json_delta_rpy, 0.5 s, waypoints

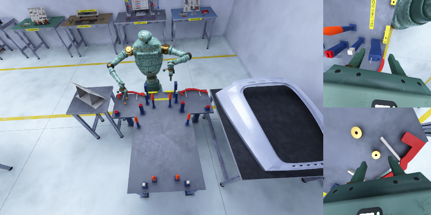R 425 -358 86, -1 -2 -100, -50 -87 2, 62. L 404 283 344, 0 1 -100, -100 7 0, 67. Base. Camera 1718 188 1481, -60 -2 -80, 2 100 -4

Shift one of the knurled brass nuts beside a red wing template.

{"right": {"position": {"x": 1.1, "y": 2.4, "z": -64.6}, "rotation": {"roll": -0.3, "pitch": -0.2, "yaw": 0.0}}, "left": {"position": {"x": -0.2, "y": 0.3, "z": 0.0}}, "base": {"forward": 0.2, "left": -0.2, "turn_left": 0.0}}
